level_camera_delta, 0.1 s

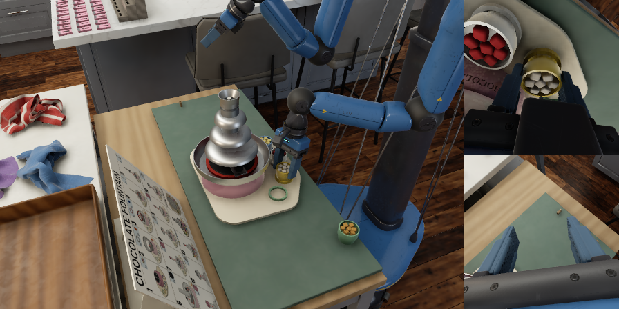R -89 502 1192, -69 70 18, 25 0 97, 68. L 133 773 845, -16 98 -14, 65 0 -76, 51. Base. Camera 835, -2 64 76, 100 3 0

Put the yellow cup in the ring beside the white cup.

R500500500 L501501500500500500515 B500500500
